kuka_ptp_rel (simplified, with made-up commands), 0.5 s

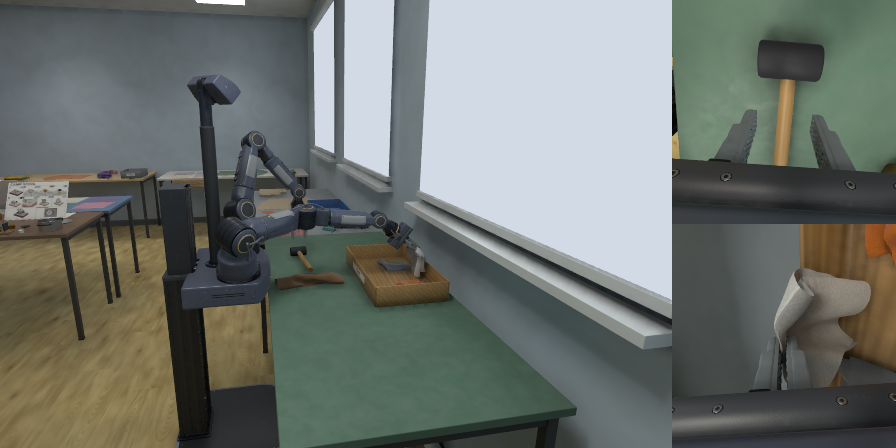R joints -37 101 -97 38 -99 -33 91, 814 17 144, 80 0 -61, -61 -1 -80, 5. L joints 38 16 11 119 -33 41 -87, 337 381 122, 0 0 -100, 99 11 0, 51. Torso joints 596. Base. Camera 144 -1588 688, 19 95 -25, 98 -19 0

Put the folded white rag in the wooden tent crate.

R: PTP_REL {A1 0.98, A2 1.42, A3 0.14, A4 -0.95, A5 0.00, A6 1.38, A7 0.75}
R: GRIP(4.4)
L: PTP_REL {A1 0.04, A2 -0.02, A3 -0.01, A4 0.02, A5 0.02, A6 -0.02, A7 -0.05}
